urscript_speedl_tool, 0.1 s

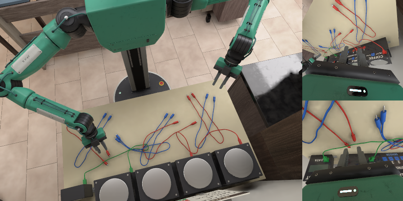R -301 1021 173, 23 87 -44, 89 0 46, 26. L 290 839 448, -28 86 -42, 84 1 -54, 26. Base. Camera 1098, -4 91 40, 100 4 0

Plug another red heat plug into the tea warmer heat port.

speedl(in_tool([0.041, 0.021, 0.127, -0.13, 0.00, -0.23]), a=5) # right
rq_move(194) # right
speedl(in_tool([0.000, 0.000, 0.000, 0.00, 0.00, 0.00]), a=5) # left
rq_move(195) # left
set_base([0.000, 0.000, 0.00])
